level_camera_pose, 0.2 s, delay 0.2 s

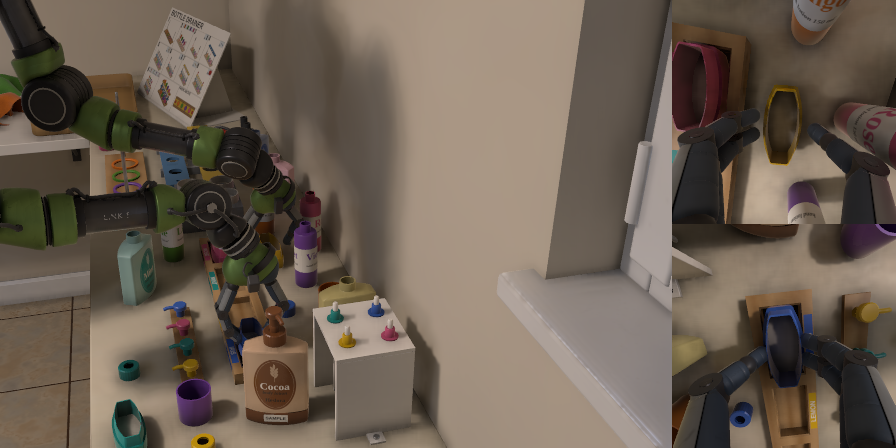R -137 757 1101, -1 99 -15, -97 -5 -25, 33, tips 0 -25 145, 12 25 147, -12 25 146. L -131 769 1438, -9 98 20, 94 2 35, 52, tips 0 35 145, 12 -34 146, -12 -34 146. Base. Camera 812, 0 45 89, 100 0 0
R466689525499599485403495475033t500500500i500500500m500500500 L467692609491598520594502535052t500500500i500500500m500500500 B500500500

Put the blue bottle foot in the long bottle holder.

R466692525499599485403496475018t500510497i500490497m500493498 L467694609491598520594501535052t500501501i500501500m500501500
